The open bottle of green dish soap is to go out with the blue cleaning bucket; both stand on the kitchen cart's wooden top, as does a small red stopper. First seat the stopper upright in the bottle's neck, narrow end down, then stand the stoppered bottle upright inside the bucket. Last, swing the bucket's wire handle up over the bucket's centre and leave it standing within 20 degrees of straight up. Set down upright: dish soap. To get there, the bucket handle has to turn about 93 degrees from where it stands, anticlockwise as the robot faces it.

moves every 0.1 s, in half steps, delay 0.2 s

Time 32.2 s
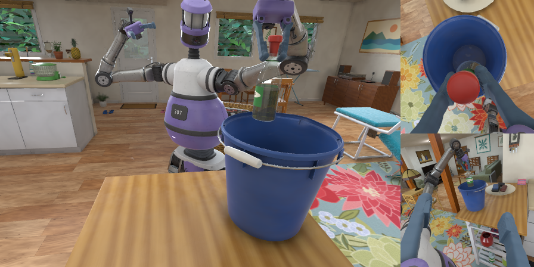C523 R435487523561507421427543447100e357550577 L544507384501590457400499496025e586509452

hold
L500502500
L500512500
L501528496
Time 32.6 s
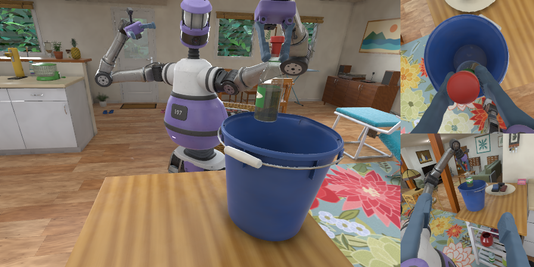C523 R435487523561507421427543447100e357550577 L545507384501590457400499496025e586509452

L504552487
L507574479502500500500
L510586472
L509588468
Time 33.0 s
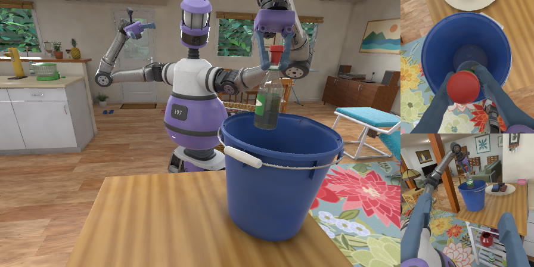C523 R434487524561507421427543447100e357550577 L545514382501590456400500496025e589514452

L509590468e519534503
L510590470e517530504
L510588472e515530504
L508590474500500498500e513530504
